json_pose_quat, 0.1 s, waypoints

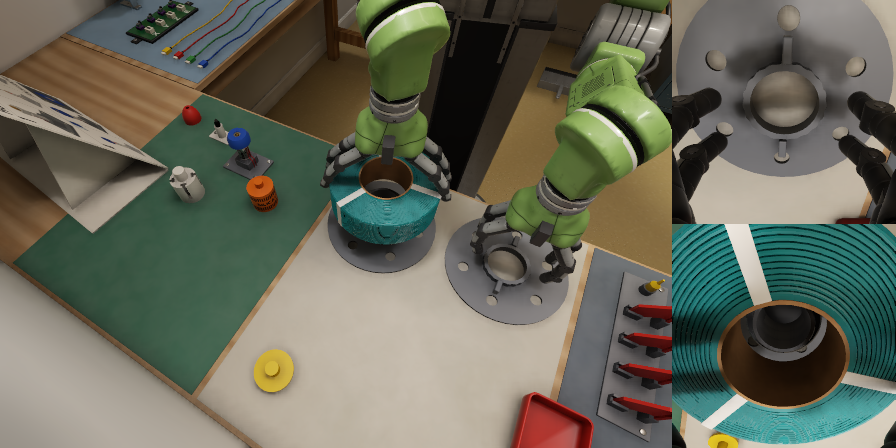R 413 -111 122, 0 0 -100, -12 99 0, 126, tips 19 -91 134, 18 92 135, -18 92 135, -18 -93 135. L 443 111 52, 0 0 -100, 22 98 0, 88, tips 18 52 147, 18 -52 147, -18 -52 147, -18 52 147. Base. Camera 771 -59 576, -49 -20 -85, -29 96 -5
{"right": {"position": [0.413, -0.111, 0.122], "rotation": [0.001, 0.060, -0.998, 0.001], "gripper": 0.126, "thumb": [0.019, -0.091, 0.134], "index": [0.018, 0.092, 0.135], "middle": [-0.018, 0.092, 0.135], "ring": [-0.018, -0.093, 0.135]}, "left": {"position": [0.443, 0.111, 0.052], "rotation": [0.001, 0.111, 0.994, -0.001], "gripper": 0.088, "thumb": [0.018, 0.052, 0.147], "index": [0.018, -0.052, 0.147], "middle": [-0.018, -0.052, 0.147], "ring": [-0.018, 0.052, 0.147]}, "base": [0.000, 0.000, 0.000]}

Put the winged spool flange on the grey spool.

{"right": {"position": [0.414, -0.111, 0.109], "rotation": [0.002, 0.057, -0.998, -0.001], "thumb": [0.017, -0.066, 0.144], "index": [0.019, 0.052, 0.149], "middle": [-0.017, 0.052, 0.149], "ring": [-0.017, -0.056, 0.149]}, "left": {"position": [0.443, 0.110, 0.022], "rotation": [-0.001, 0.111, 0.994, -0.002], "gripper": 0.076, "thumb": [0.018, 0.045, 0.147], "index": [0.018, -0.047, 0.147], "middle": [-0.018, -0.047, 0.147], "ring": [-0.018, 0.047, 0.147]}, "base": [0.000, 0.000, 0.001]}
